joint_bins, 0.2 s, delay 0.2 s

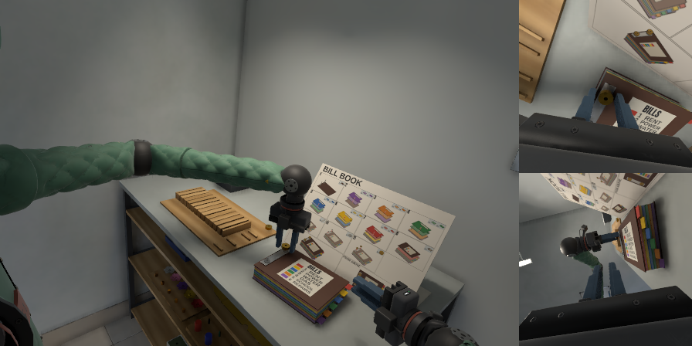R joints 73 66 -89 110 -2 34 -16, 731 -202 137, 20 98 -7, 0 -7 -100, 14. L joints 78 33 -80 99 -100 94 81, 791 63 70, 0 0 -100, 27 -96 0, 34. Torso joints 569. Base. Camera 139 -436 605, 67 65 -36, 72 -68 10

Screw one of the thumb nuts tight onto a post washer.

128 128 128 128 128 128 128 33 127 128 130 127 128 129 211 79 128 128 128 128
